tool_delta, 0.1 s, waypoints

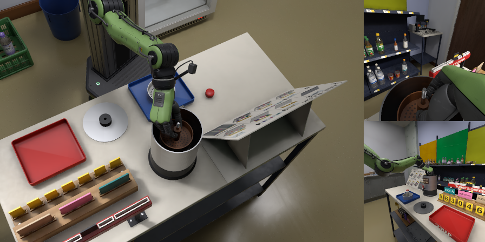R 74 996 503, 43 88 -20, -43 0 -90, 6, tips 15 32 124, 16 62 125, 6 44 69, -10 40 61. Base. Camera 2058, 8 88 47, 100 -9 0

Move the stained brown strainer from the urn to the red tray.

R520500462500500500494t502516494i502484494m500500497r500501497 B500500501
